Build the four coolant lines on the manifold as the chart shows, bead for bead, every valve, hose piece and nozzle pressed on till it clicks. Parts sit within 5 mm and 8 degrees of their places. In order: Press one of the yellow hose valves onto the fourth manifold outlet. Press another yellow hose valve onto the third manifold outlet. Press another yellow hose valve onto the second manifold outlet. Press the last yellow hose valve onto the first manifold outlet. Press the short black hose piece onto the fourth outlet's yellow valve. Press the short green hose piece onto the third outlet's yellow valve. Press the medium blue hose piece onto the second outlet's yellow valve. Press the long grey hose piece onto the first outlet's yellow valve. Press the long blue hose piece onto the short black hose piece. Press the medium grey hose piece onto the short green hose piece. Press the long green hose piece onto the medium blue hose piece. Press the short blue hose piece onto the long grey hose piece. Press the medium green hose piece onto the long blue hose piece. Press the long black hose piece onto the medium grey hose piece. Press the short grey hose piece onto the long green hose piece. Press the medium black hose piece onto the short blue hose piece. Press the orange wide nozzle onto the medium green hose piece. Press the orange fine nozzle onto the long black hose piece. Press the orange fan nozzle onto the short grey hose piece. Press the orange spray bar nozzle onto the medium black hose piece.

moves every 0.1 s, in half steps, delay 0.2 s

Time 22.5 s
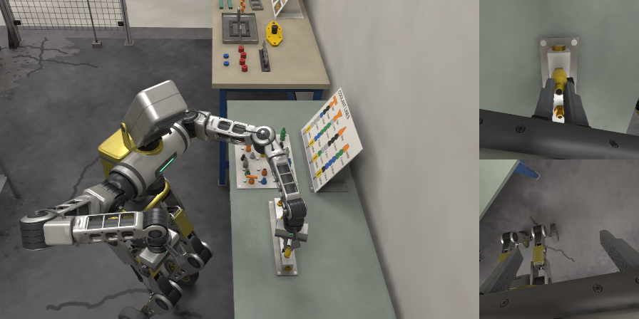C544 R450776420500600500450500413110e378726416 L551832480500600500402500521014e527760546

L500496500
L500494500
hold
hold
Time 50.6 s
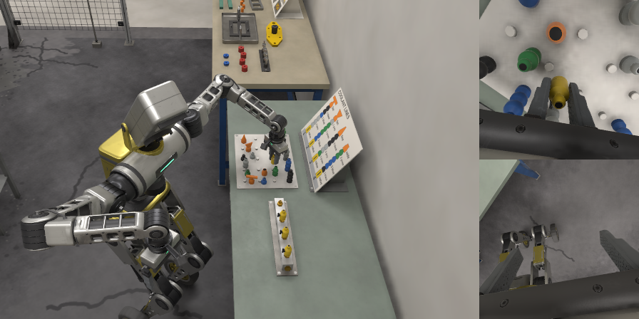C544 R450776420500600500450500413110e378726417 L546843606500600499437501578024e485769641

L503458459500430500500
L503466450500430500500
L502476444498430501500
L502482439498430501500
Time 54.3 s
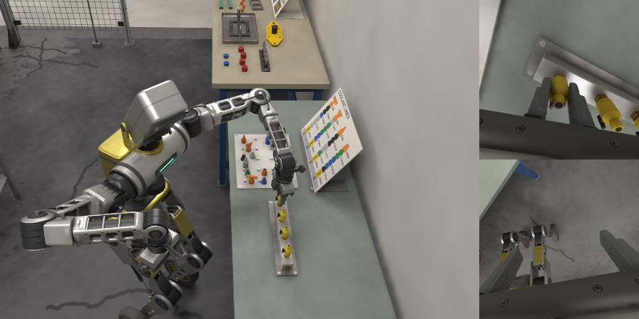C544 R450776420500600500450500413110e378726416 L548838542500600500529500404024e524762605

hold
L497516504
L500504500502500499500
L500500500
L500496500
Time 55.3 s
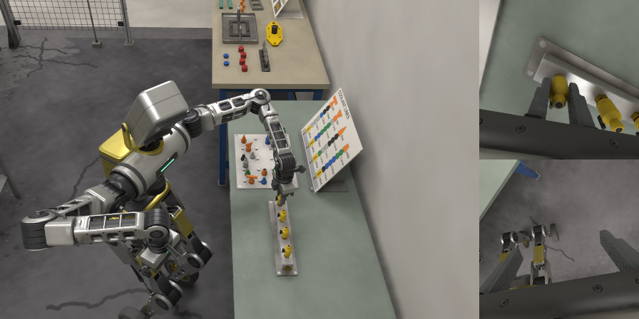C544 R450776420500600500450500413110e378726416 L548838542500600500529500404024e524762606

hold
hold
hold
L500486500
L500468500
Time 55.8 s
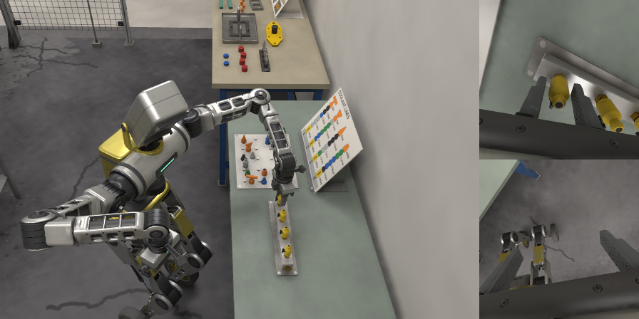C544 R450776420500600500450500413110e378726416 L548838542500600500529500404036e524762606

L499448503e494478507
L494438510500504500500
L481446535500508500500
L469462561500510500489
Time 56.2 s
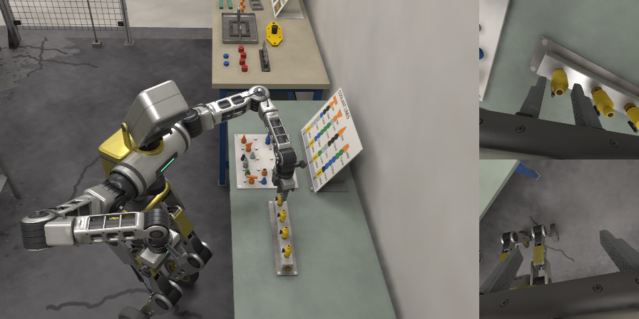C544 R450776420500600500450500413110e378726416 L548830542500600500528500404036e523759607

L460482583500514500500
L453496593503516501500
L452506598503516501500
L452510598500516500500
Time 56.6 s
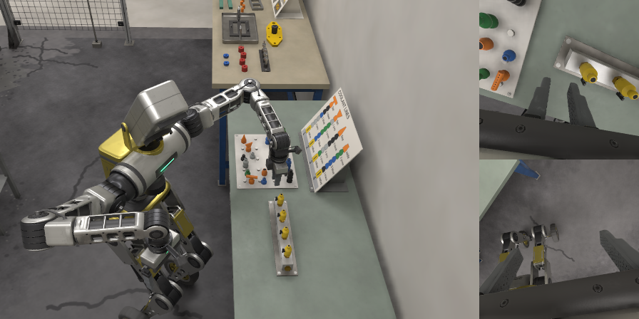C544 R450776420500600500450500413110e378726416 L541823556500600500519500402025e514759620

L450512599500516500500
L450514599501516502500e390544557
L450514599501516502500
L452514598501516502500
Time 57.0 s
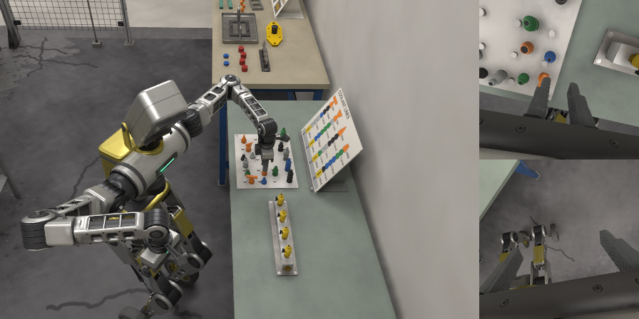C544 R450776420500600500450500413110e378726416 L530826580500600500506500400025e488769640

L452516598503514501500
L451518597502514499500e380522513
L454522590502516499500e390522501
L461526581501514502500
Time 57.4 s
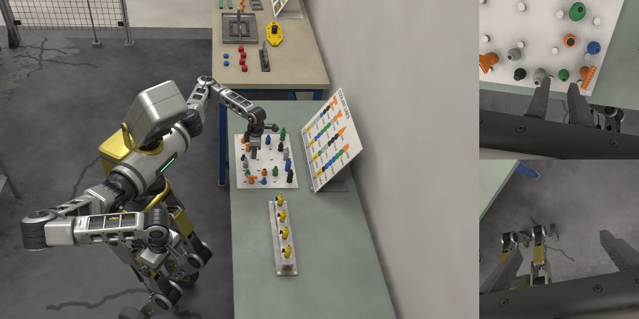C544 R450776420500600500450500413110e378726416 L521829599500600500496500400025e468774645

L469532561501512502500
L479534543500508500500
L488526526500506500500
L494520512
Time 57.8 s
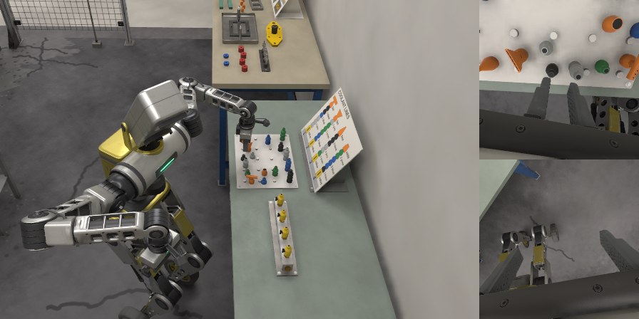C544 R450776420500600500450500413110e378726416 L513835615500600500486500401025e447777645

hold
hold
hold
L502512499
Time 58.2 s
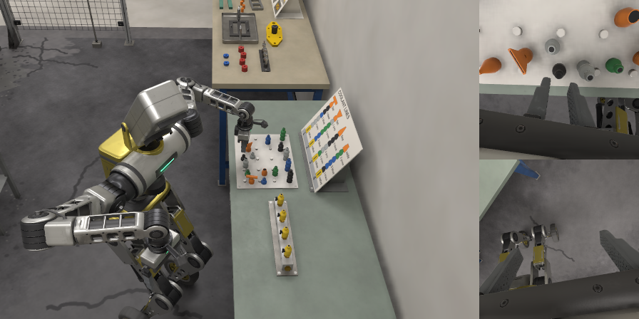C544 R450776420500600500450500413110e378726416 L512838617500600500485500401025e445776644

L502526499e500510500
L501538502
L500542500
L500536500
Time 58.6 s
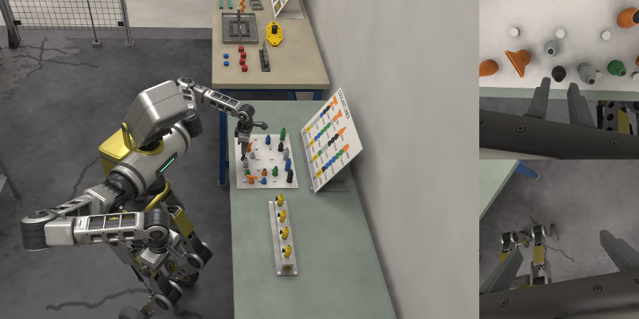C544 R450776420500600500450500413110e378726416 L512843617500600500485500401025e446778644

L500528500
L500520500
L500512500
hold
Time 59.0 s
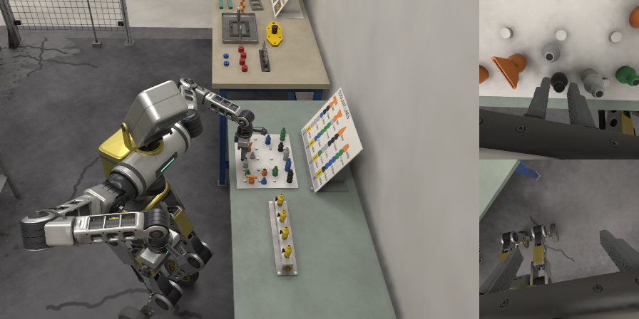C544 R450776420500600500450500413110e378726416 L512849617500600500485500401025e447778644

hold
L500500500500502500475
Le497506499
hold
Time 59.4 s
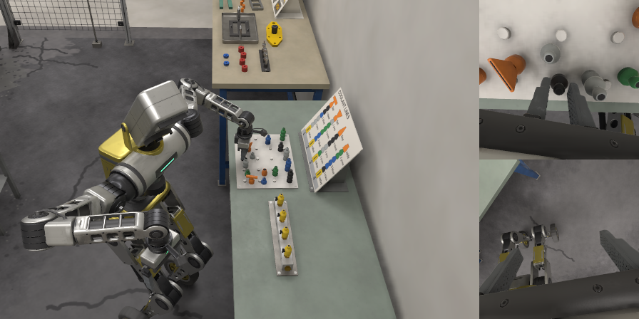C544 R450776420500600500450500413110e378726416 L512850617500600500484500401020e448778645

hold
hold
hold
L500486500
L500468500
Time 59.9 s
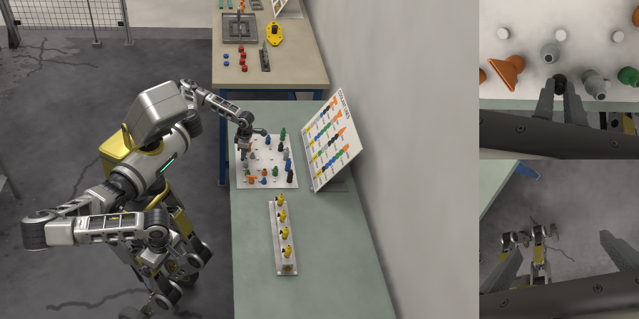C544 R450776420500600500450500413110e378726416 L512850617500600500484500401014e447779644

L499442498e491494500
L503424492e494496501
L510424469500504500500
L517436443500508500500
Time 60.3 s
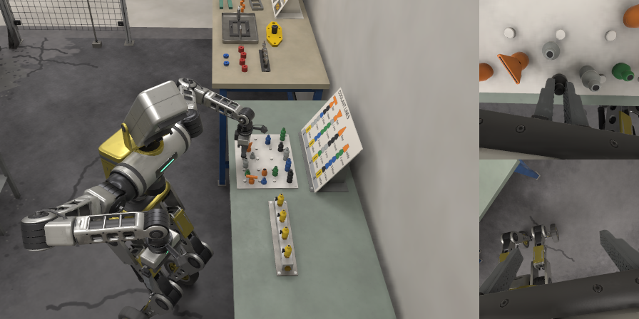C544 R450776420500600500450500413110e378726416 L512841617500600500484500401014e446778644

L523452418501508502500
L528466405501508502500e597492505
L531480397500510500500e611490496
L532486394497510499500
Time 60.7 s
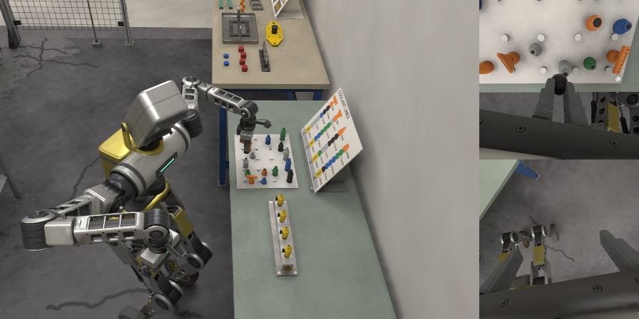C544 R450776420500600500450500413110e378726416 L515829606500600500480500402014e455775646

L532490394498508501500
L532490394500508500500
L532492396500508500500
L530492395497510499500
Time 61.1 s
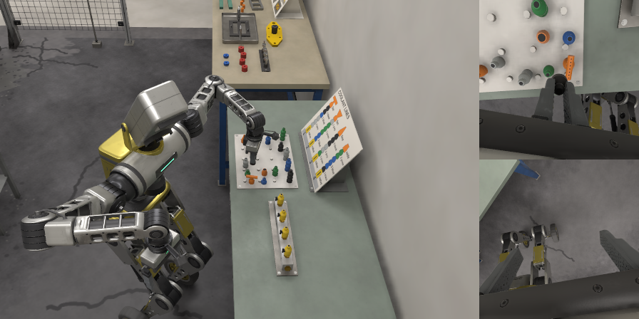C544 R450776420500600500450500413110e378726416 L522825580500600501473501404014e488769640

L530492395497510499500
L532490394497508499500
L532490394500508500500e587460408
L530490395500510500500
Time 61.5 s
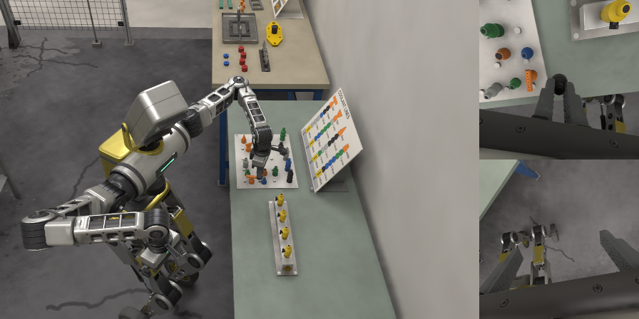C544 R450776420500600500450500413110e378726416 L528824561500600501467501406014e505763629

L532490396499510498500
L531492397497510499500
L532490394497508499500
L532490394500508500500
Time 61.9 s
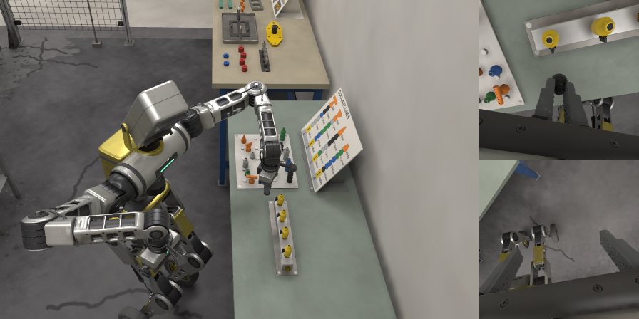C544 R450776420500600500450500413110e378726416 L535821535500600501460501408014e525755602

L530490395500510500500
L531492397499510498500
L532492396499510498500
L532494396499508498500
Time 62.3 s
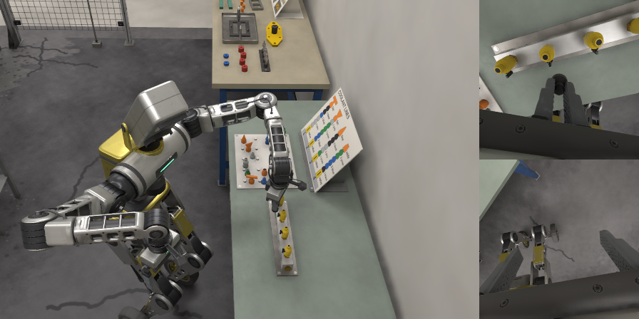C544 R450776420500600500450500413110e378726416 L541819512500600501454500411014e530754579

L530496404497508499500
L528500414499508498500
L523508432499506498500
L517512448499504498500
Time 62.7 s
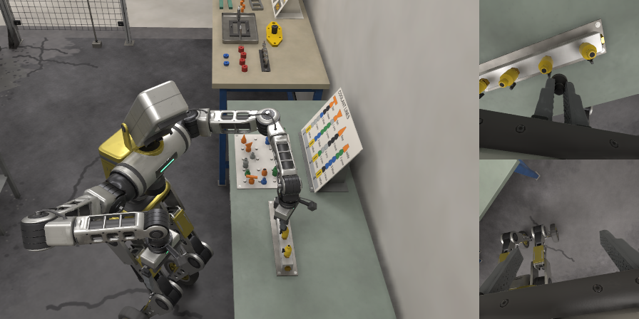C544 R450776420500600500450500413110e378726416 L547818493500600500449500414014e530755562

L512514470500504500500
L507514486
hold
L502504499499500498500
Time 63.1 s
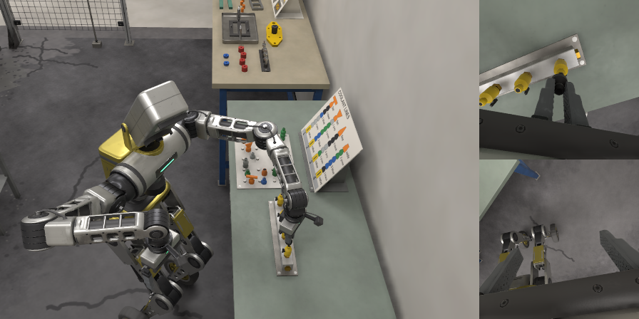C544 R450776420500600500450500413110e378726416 L550820481500600500446500416014e528758548

hold
hold
L501512502
L501522502
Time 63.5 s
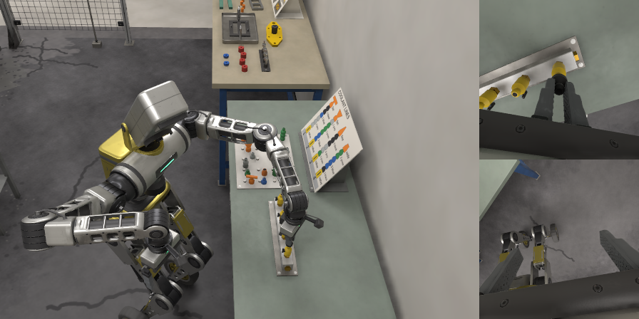C544 R450776420500600500450500413110e378726416 L551822480501600500446500416014e527758548

L501526502
L500520500
L499522503501500502500
L499524503
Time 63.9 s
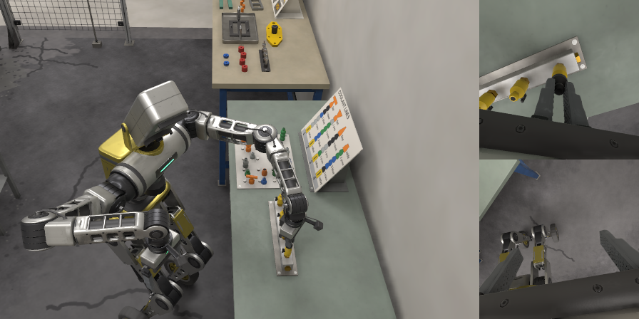C544 R450776420500600500450500413110e378726416 L551826480500600500446500416014e528761548

L500530504504500503500
L498536505
hold
hold
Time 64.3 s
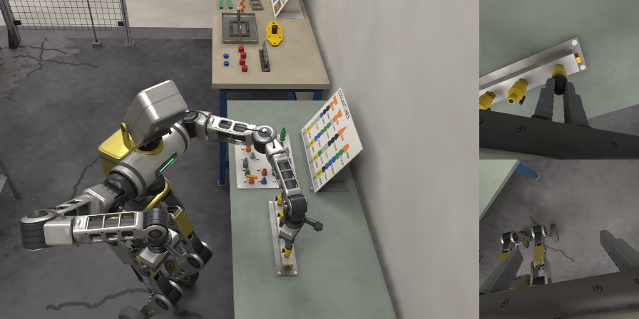C544 R450776420500600500450500413110e378726416 L551826480500600500446500416014e527761547

hold
L499520503503500501500
L501506502500500500500
L500500500
L500496500
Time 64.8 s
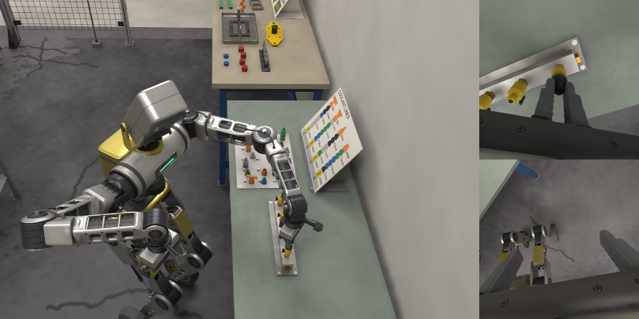C544 R450776420500600500450500413110e378726416 L551826480500600500446500416014e527761547

hold
hold
L500498500500500500512
L500500500
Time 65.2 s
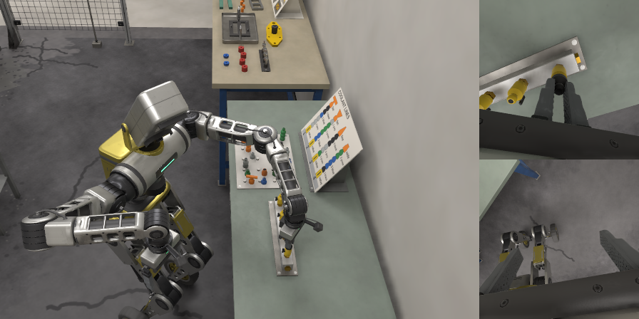C544 R450776420500600500450500413110e378726416 L551826480500600500446500416014e528761548

hold
hold
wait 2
L499486503
L498470505500502500500e501476506
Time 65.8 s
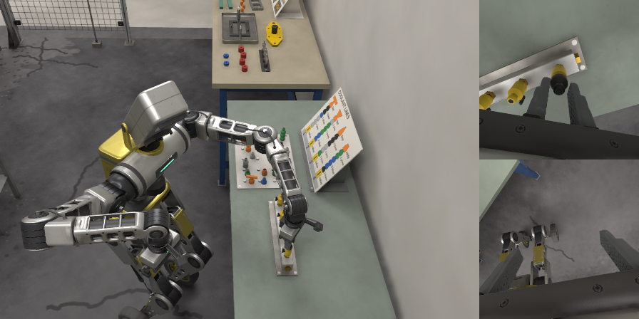C544 R450776420500600500450500413110e378726416 L551826480500600500446500416026e528761547

L492456521500504500500
L488454544500504500500
L479468572500506500500
L470486594500506500500
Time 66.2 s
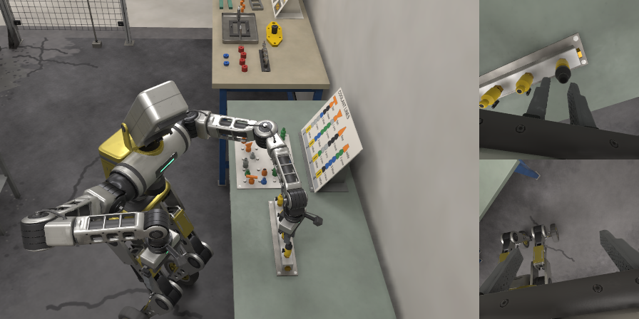C544 R450776420500600500450500413110e378726416 L549818485500600500444500417026e529755554

L466502605500506500500
L467512607501508502500
L467518607501508502500
L467518607501508502500
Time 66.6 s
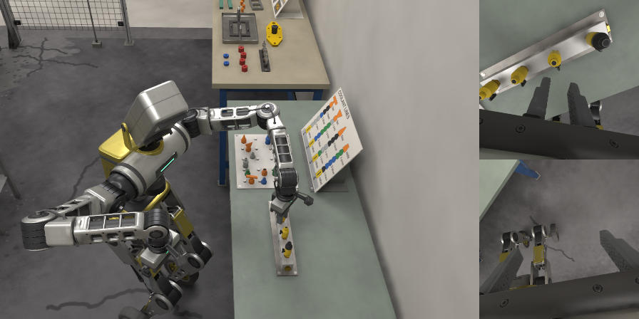C544 R450776420500600500450500413110e378726416 L544817503501600499440500420026e531753571

L465520608503508501500
L465522608503506501500
L467520607501506502500
L467520607500508500500
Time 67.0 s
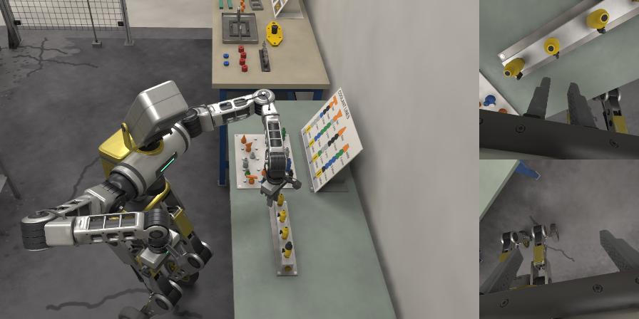C544 R450776420500600500450500413110e378726416 L536821526501600500436500423026e528755594

L466520605502508499500
L466520605503506501500
L468520604501506502500
L467520607501508502500
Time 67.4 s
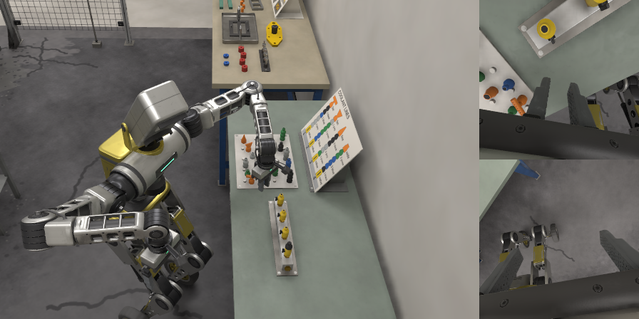C544 R450776420500600500450500413110e378726416 L529826552501600500432500427026e512761622

L467520607501508502500
L468522604500506500500e381532566
L469524597502506499500e383534551
L472524586502506499500
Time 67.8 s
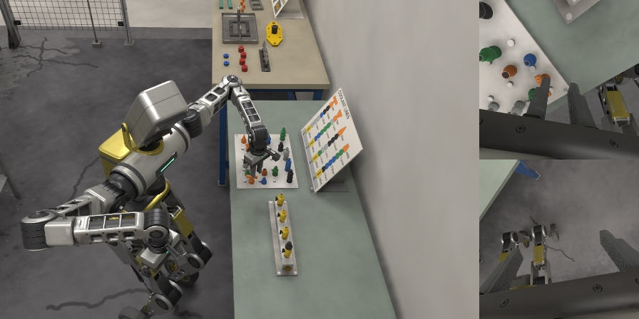C544 R450776420500600500450500413110e378726416 L522830575500600499428500431026e489768639

L478526570503506501500
L483526552
L490522531500502500500
L496518515
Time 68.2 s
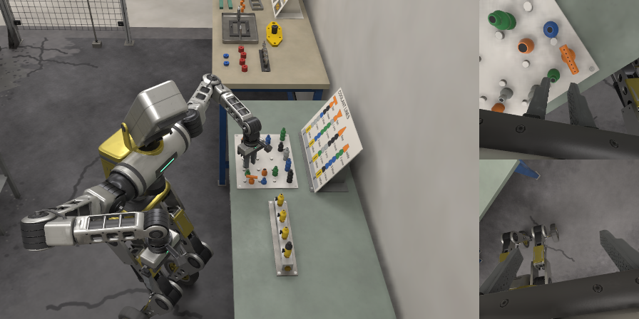C544 R450776420500600500450500413110e378726416 L517835589500600500425500434026e473772644

L498510505
hold
hold
L500512500
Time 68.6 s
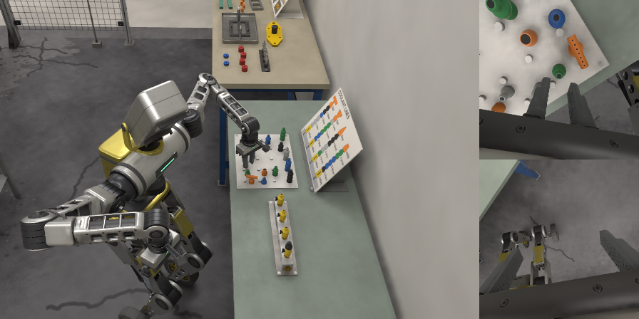C544 R450776420500600500450500413110e378726416 L516838592501600500425500434026e468772645

L502526499
L500536500
L500540500e511500499
L500536500e512504497
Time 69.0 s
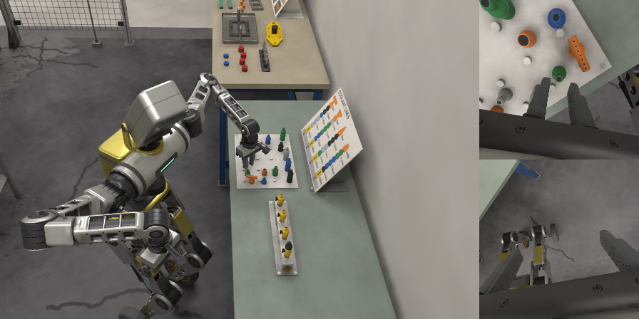C544 R450776420500600500450500413110e378726416 L516842592500600500425500434026e469771645

L500530500e510502498
L500520500e508498498
L500512500e506498499
Le502502499
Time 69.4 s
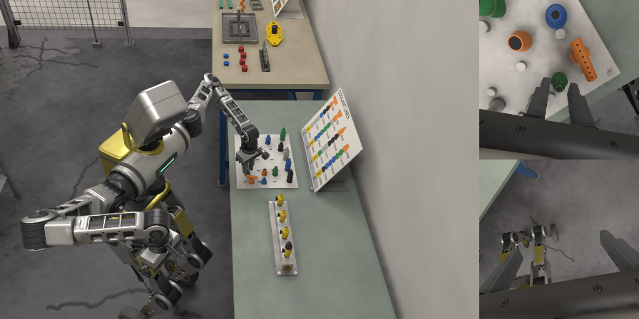C544 R450776420500600500450500413110e378726416 L516849592500600500425500434026e472771645

hold
hold
L500500500500500500474
hold
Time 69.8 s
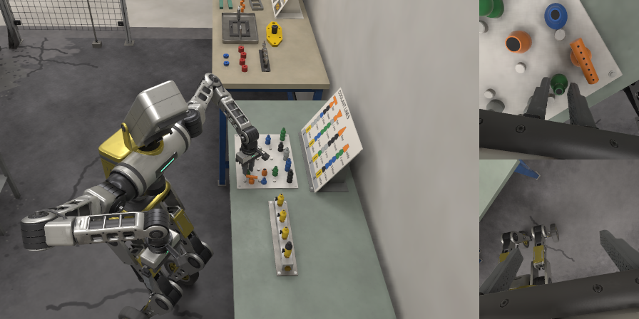C544 R450776420500600500450500413110e378726416 L516850592501600500425500434026e472771644

hold
hold
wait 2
L498486501
L500468500
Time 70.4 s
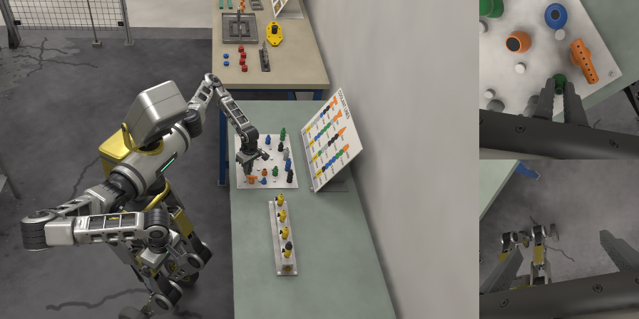C544 R450776420500600500450500413110e378726416 L516850592501600500425500434014e472771644

L501446497500502500500
L505432491
L513438467501504502500
L522450439501506502500
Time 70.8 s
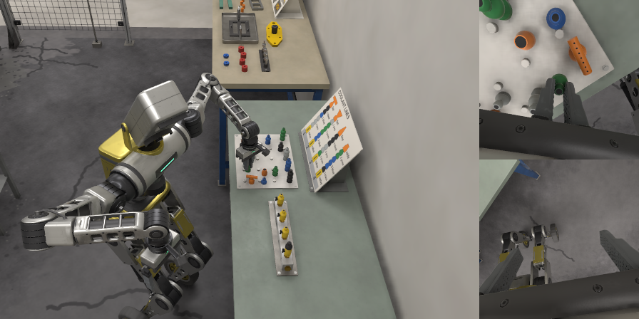C544 R450776420500600500450500413110e378726416 L517841592501600500424501435014e470771645

L532462414500508500500
L538470402500508500500
L540476397500508500500
L540478397498508501500
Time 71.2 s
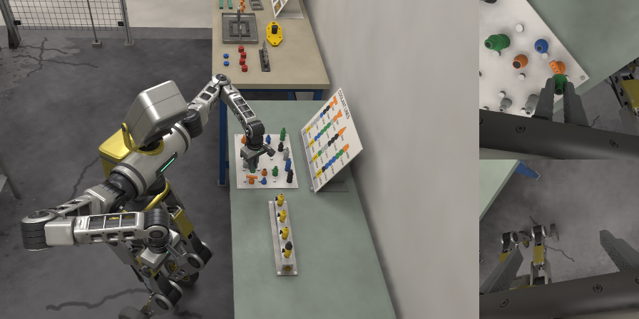C544 R450776420500600500450500413110e378726416 L523831575500600501421501439014e490768639

L539480395497510499500e601466419
L539482395499510498500e593464411
L540480397500508500500e581468409
L540482397498508501500e568472406
